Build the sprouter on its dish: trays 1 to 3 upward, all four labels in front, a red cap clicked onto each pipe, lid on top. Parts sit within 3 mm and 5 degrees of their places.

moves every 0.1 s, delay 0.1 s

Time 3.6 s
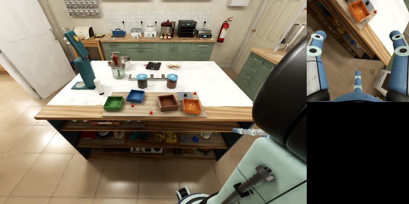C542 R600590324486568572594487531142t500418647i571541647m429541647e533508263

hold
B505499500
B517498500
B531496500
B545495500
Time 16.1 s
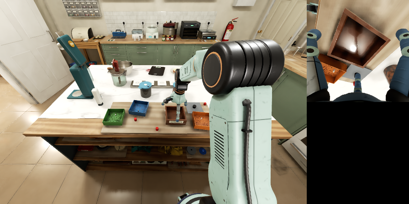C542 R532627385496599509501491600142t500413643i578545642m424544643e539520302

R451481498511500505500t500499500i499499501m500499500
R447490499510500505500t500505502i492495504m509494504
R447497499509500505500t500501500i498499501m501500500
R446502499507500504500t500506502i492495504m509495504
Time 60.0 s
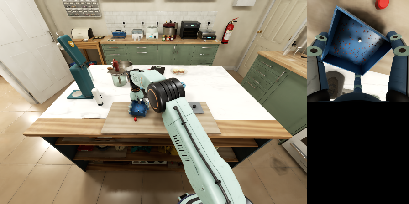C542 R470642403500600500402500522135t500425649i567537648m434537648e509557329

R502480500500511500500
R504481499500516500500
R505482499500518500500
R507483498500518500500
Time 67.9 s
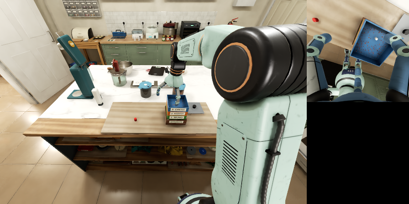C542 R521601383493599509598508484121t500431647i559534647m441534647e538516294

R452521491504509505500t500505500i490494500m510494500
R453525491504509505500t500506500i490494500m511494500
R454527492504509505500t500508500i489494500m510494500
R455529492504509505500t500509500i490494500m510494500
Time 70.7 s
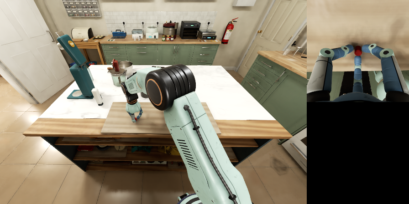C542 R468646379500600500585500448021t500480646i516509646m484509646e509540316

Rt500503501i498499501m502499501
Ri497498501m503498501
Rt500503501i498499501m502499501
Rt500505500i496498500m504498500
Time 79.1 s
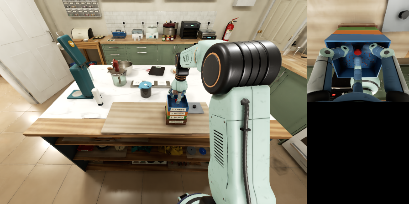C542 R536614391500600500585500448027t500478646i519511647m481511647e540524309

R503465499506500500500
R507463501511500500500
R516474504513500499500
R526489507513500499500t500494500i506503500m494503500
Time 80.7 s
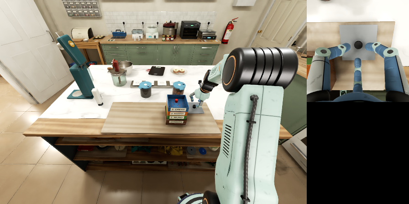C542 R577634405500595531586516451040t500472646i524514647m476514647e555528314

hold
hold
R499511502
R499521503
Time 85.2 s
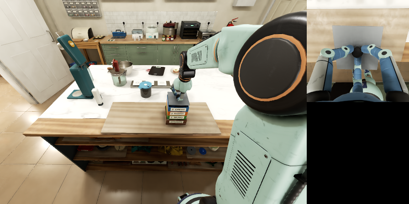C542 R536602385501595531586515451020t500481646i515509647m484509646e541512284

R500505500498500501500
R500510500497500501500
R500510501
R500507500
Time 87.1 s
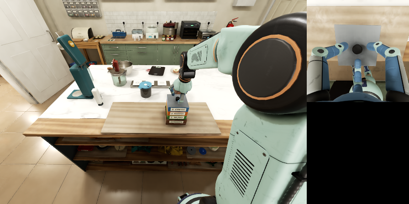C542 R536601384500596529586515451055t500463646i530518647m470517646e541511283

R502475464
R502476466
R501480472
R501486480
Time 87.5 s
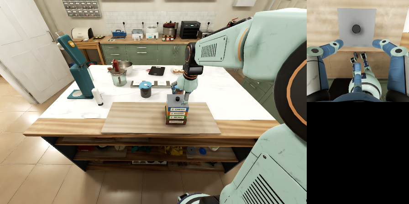C542 R537590370500596529586515451074t500455646i539523647m461522647e542508267

R500493489
R500498497
hold
hold
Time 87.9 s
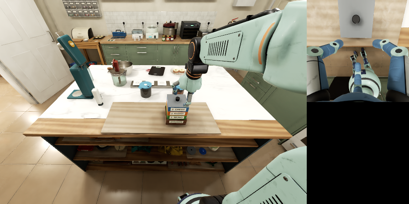C542 R537586364500596529586515451074t500455646i539523647m461522647e542507261

hold
hold
hold
hold
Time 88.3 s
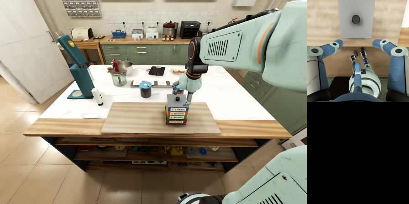C542 R537586364500596529586515451074t500455646i539523647m461522647e542507261

hold
hold
hold
hold
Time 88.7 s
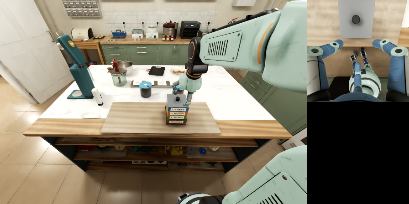C542 R537586364500596529586515451074t500455646i539523647m461522647e542507261

done
